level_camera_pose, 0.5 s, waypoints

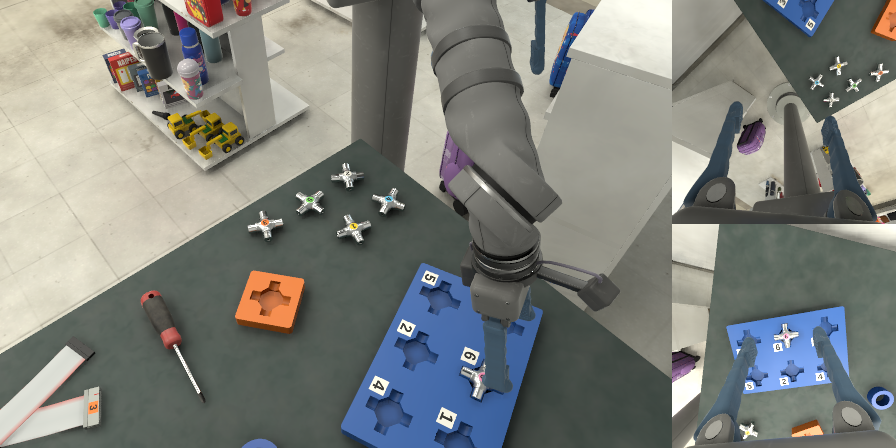R 203 603 290, 23 97 -13, -46 -1 -89, 90. L 207 447 648, 0 100 0, -100 0 8, 124. Camera 747, -1 78 62, 100 2 0
R551651322523597487454499411090 L552612412500600500400500508124

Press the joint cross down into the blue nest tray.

R551650322523597488454499411090
